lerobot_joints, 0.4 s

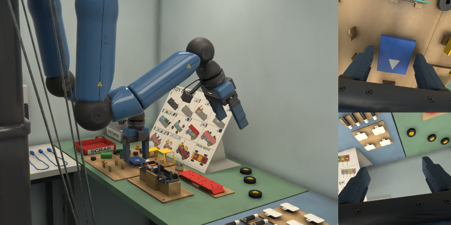R joints 11 -11 134 1 -93 -3, 439 -281 294, 50 -7 -86, 14 99 0, 94. L joints 4 2 77 0 -79 -94, 435 240 28, 0 0 -100, 100 0 0, 72. Torso joints 831. Base. Camera -414 -1189 595, 56 80 -23, 82 -57 2
{"right_j1.pos": 11.3, "right_j2.pos": -11.2, "right_j3.pos": 134.0, "right_j4.pos": 1.4, "right_j5.pos": -92.6, "right_j6.pos": -2.9, "right_grip.pos": 100, "left_j1.pos": 4.0, "left_j2.pos": 2.2, "left_j3.pos": 76.7, "left_j4.pos": 0.1, "left_j5.pos": -78.9, "left_j6.pos": -93.9, "left_grip.pos": 77, "t1.pos": 830.6, "forward.pos": 0.0, "left.pos": 0.0, "turn_left.pos": 0.0}

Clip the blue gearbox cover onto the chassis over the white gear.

{"right_j1.pos": 11.3, "right_j2.pos": -11.2, "right_j3.pos": 133.9, "right_j4.pos": 1.4, "right_j5.pos": -92.6, "right_j6.pos": -2.9, "right_grip.pos": 100, "left_j1.pos": 4.0, "left_j2.pos": 2.3, "left_j3.pos": 76.2, "left_j4.pos": 0.1, "left_j5.pos": -78.4, "left_j6.pos": -94.4, "left_grip.pos": 35, "t1.pos": 830.6, "forward.pos": 0.2, "left.pos": -0.1, "turn_left.pos": 0.0}
